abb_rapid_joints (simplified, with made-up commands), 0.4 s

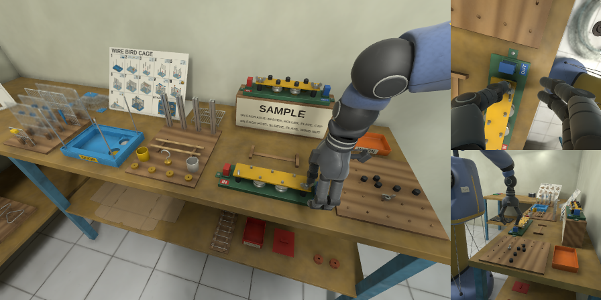R joints 124 29 -117 132 -63 15 -6, 557 -84 67, 0 1 -100, -96 -27 -1, 58, tips 0 -45 178, 15 36 178, -15 35 178. Torso joints 582. Camera 137 27 545, 69 27 -67, 36 -93 0
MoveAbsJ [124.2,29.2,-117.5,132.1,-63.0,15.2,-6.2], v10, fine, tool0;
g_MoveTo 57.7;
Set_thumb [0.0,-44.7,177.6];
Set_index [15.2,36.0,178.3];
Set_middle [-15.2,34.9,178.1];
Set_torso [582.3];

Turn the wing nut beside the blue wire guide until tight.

MoveAbsJ [123.7,28.7,-117.6,130.1,-63.5,16.1,-7.4], v30, fine, tool0;
g_MoveTo 14.4;
Set_thumb [0.0,-14.9,169.2];
Set_index [15.2,15.2,172.6];
Set_middle [-15.2,14.5,172.5];
